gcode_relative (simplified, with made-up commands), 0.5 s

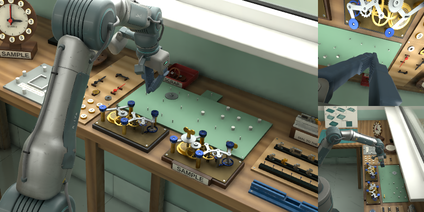R 665 -29 79, 19 -5 -98, 32 95 1, 0. Base. Camera -617 -438 934, 79 24 -56, 32 -95 5

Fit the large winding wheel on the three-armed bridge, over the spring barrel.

G91 G1 X88.9 Y-25.7 Z-31.8 A-5.3 B-6.3 C10.5 S0.0
